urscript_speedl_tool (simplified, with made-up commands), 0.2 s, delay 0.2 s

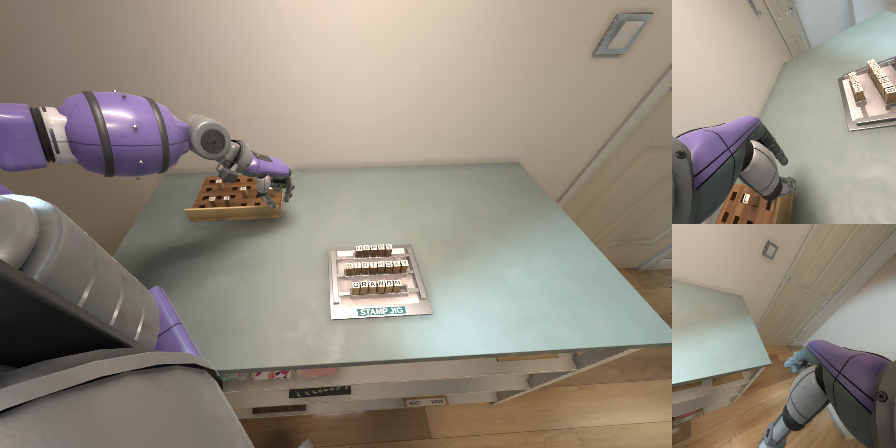R 434 209 -23, 0 100 0, 72 0 69, 96, tips 15 -12 123, 21 106 124, 4 106 125, -13 107 122. L -137 432 474, 0 100 0, -81 0 -58, 10, tips 15 -29 124, 15 -65 125, 6 -43 74, -10 -40 66. Base. Head 46 47. Camera 525, 0 74 68, 100 0 0

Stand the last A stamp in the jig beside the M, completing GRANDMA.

right: speedl(in_tool([0.000, 0.000, 0.000, 0.00, 0.00, 0.00]), a=5)
right: rq_move(0)
right: set_thumb([0.000, 0.000, 0.000])
right: set_index([0.000, 0.000, 0.000])
right: set_middle([0.000, 0.000, 0.000])
right: set_ring([0.000, 0.000, 0.000])
left: speedl(in_tool([-0.231, -0.011, 0.032, 0.01, 0.03, -1.48]), a=5)
left: rq_move(230)
left: set_thumb([0.000, 0.000, 0.000])
left: set_index([0.000, 0.000, 0.000])
left: set_middle([0.000, 0.000, 0.000])
left: set_ring([0.000, 0.000, 0.000])
set_base([0.000, 0.000, 0.00])
set_head([0.00, 0.00])
